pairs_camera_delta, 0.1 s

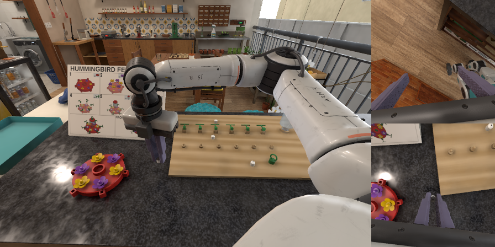R -81 103 488, 4 77 64, 96 16 -25, 14. L -494 209 -23, 0 83 56, 76 -36 53, 128. Base. Head -40 34. Camera 438, 0 -83 -56

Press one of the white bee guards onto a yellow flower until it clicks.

R: position x=-62 y=+9 z=-12 rotation rx=+0.2 ry=-0.4 rz=+0.4 grip=-14 | L: position x=+0 y=+0 z=+0 rotation rx=+0.0 ry=+0.0 rz=+0.0 | base forward=+0 left=+0 turn_left=+0.0 | head pan=+0.1 tilt=+0.0
